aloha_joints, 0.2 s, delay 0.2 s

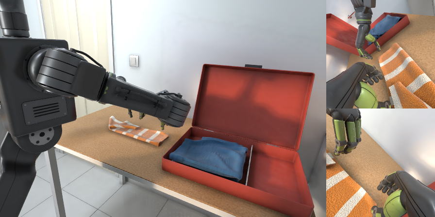R joints 64 30 -79 79 47 -48 34, 604 -95 69, 4 3 -100, 91 40 5, 40, tips 15 20 124, 21 74 126, 4 75 125, -13 76 122, -27 78 109. L joints 66 30 -75 65 105 -55 -57, 569 92 82, 2 -9 -100, -21 97 -9, 53, tips 15 -13 124, 21 -81 125, 4 -81 126, -13 -82 122, -28 -84 109. Torso joints 467. Base. Camera -167 -682 501, 75 58 -33, 62 -78 4
[1.147, 0.516, -1.315, 1.131, 1.826, -0.962, -0.996, 0.56, 0.015, -0.013, 0.124, 0.021, -0.081, 0.125, 0.004, -0.081, 0.126, -0.013, -0.082, 0.122, -0.028, -0.084, 0.109, 1.109, 0.524, -1.375, 1.387, 0.825, -0.836, 0.593, 0.41, 0.015, 0.020, 0.124, 0.021, 0.074, 0.126, 0.004, 0.075, 0.125, -0.013, 0.076, 0.122, -0.027, 0.078, 0.109, 0.467, 0.000, 0.000, 0.000]

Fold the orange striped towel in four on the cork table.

[1.139, 0.513, -1.314, 1.123, 1.825, -0.958, -1.005, 0.56, 0.015, -0.013, 0.124, 0.021, -0.081, 0.125, 0.004, -0.082, 0.126, -0.013, -0.082, 0.122, -0.028, -0.084, 0.109, 1.084, 0.483, -1.377, 1.353, 0.733, -0.843, 0.692, 0.42, 0.015, 0.019, 0.124, 0.021, 0.074, 0.125, 0.004, 0.075, 0.125, -0.013, 0.075, 0.122, -0.028, 0.078, 0.109, 0.465, 0.000, 0.000, 0.000]
